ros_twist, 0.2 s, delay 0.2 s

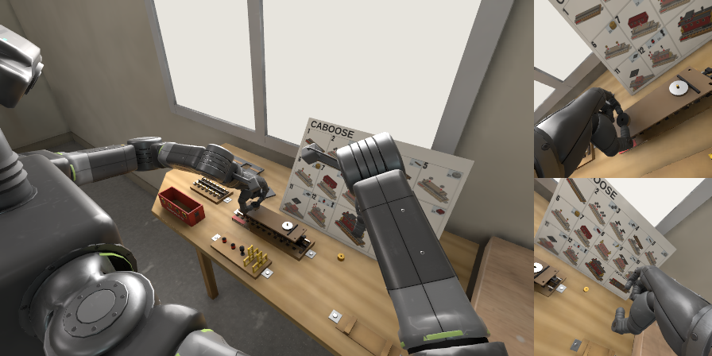R 447 -335 197, 0 0 -100, 100 -1 0, 23, tips 16 20 106, 16 74 107, 6 43 74, -10 40 66, -22 39 60. L 462 -12 63, 0 1 -100, -100 0 0, 13, tips 17 -27 106, 18 -65 108, 6 -45 65, -10 -42 57, -21 -41 52. Base. Camera 26 -451 586, 62 55 -56, 65 -76 -3

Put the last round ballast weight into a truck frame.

right_twist: {linear: {x: 0.000, y: 0.000, z: 0.000}, angular: {x: 0.00, y: 0.00, z: 0.00}}
right_gripper: {position: 0.024}
right_thumb: {thumb_x: 0.000, thumb_y: 0.000, thumb_z: 0.000}
right_index: {index_x: 0.000, index_y: 0.000, index_z: 0.000}
right_middle: {middle_x: 0.000, middle_y: 0.000, middle_z: 0.000}
right_ring: {ring_x: 0.000, ring_y: 0.000, ring_z: 0.000}
right_little: {little_x: 0.000, little_y: 0.000, little_z: 0.000}
left_twist: {linear: {x: 0.001, y: 0.000, z: -0.022}, angular: {x: 0.00, y: 0.00, z: 0.00}}
left_gripper: {position: 0.000}
left_thumb: {thumb_x: 0.000, thumb_y: 0.000, thumb_z: 0.000}
left_index: {index_x: 0.000, index_y: 0.000, index_z: 0.000}
left_middle: {middle_x: 0.000, middle_y: 0.000, middle_z: 0.000}
left_ring: {ring_x: 0.000, ring_y: 0.000, ring_z: 0.000}
left_little: {little_x: 0.000, little_y: 0.000, little_z: 0.000}
cmd_vel: {linear: {x: 0.000, y: 0.000}, angular: {z: 0.00}}
